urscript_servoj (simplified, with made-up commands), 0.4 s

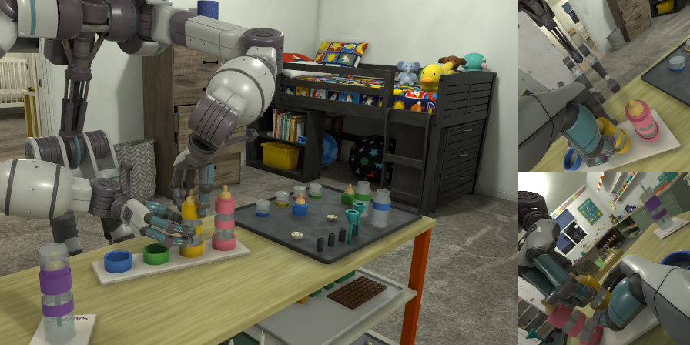R joints 41 45 -70 113 130 54 -2, 616 -62 75, 64 72 -25, 75 -67 -1, 42, tips 22 26 153, 29 89 154, 6 89 154. L joints 101 12 -103 75 115 -95 -128, 622 -51 130, 0 -1 -100, 99 -16 0, 37, tips 26 -28 153, 30 -85 155, 5 -86 154. Torso joints 500. Base. Camera 1442 -705 509, -66 70 -27, 72 69 4
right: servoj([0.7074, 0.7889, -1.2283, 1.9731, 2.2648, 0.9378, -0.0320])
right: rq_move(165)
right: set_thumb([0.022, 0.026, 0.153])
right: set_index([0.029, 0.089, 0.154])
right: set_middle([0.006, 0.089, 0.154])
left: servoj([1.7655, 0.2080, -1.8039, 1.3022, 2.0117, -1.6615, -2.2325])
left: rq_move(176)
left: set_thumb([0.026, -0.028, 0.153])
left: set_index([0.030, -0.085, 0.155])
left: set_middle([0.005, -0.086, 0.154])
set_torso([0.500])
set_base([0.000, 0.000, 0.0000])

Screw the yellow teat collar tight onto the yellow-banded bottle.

right: servoj([0.7071, 0.7849, -1.2278, 1.9721, 2.2681, 0.9435, -0.0374])
right: rq_move(196)
right: set_thumb([0.022, 0.062, 0.142])
right: set_index([0.029, 0.065, 0.148])
right: set_middle([0.006, 0.078, 0.151])
left: servoj([1.7668, 0.1902, -1.8079, 1.2992, 1.9742, -1.7056, -2.3217])
left: rq_move(208)
left: set_thumb([0.020, -0.063, 0.141])
left: set_index([0.029, -0.061, 0.147])
left: set_middle([0.006, -0.074, 0.150])
set_base([0.000, 0.000, -0.0003])
